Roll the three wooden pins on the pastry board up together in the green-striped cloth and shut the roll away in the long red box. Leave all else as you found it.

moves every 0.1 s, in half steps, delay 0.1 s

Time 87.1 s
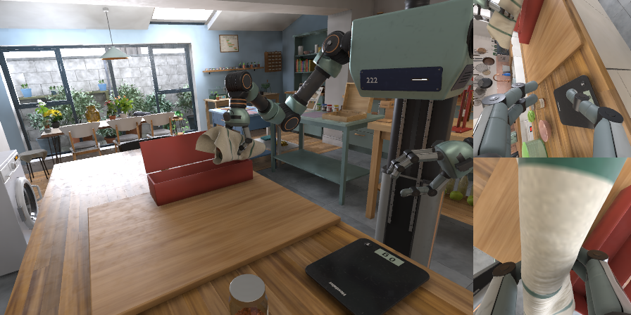C518 R494569473490598481411500546007t500489642i512511645m488515646e549553531 L594572397417552520553585498044t500531646i512470647m488470647e721545399

R453496548507538495500
R453498548507536495500
R451498550507538493500i500489496
R452500552509538491500m500485494
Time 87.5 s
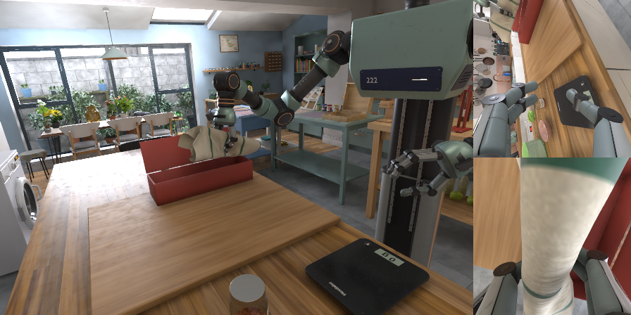C518 R483569483489599489428500569007t500489642i512511645m488515646e544548535 L594572397417552520553585498044t500531646i512470647m488470647e721545399

R450502556509536491500
R450508558509530491500t500512495
R454514558507524491500i500488496
R463532548505516491500
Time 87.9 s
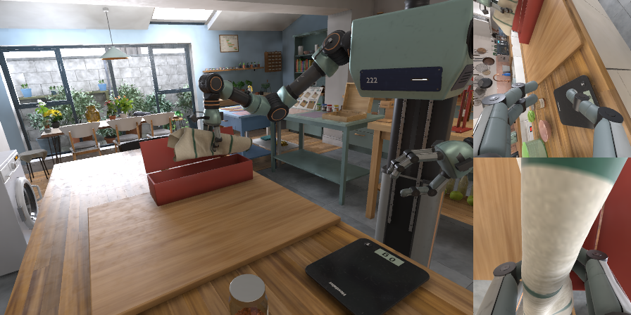C518 R472571495495600497446500584007t500489642i512511645m488514646e539543535 L594572397417552520553585498044t500531646i512470647m488470647e721545399

R472548541505510493500
R485546528504506496500
R494532515502502498500
R499514506
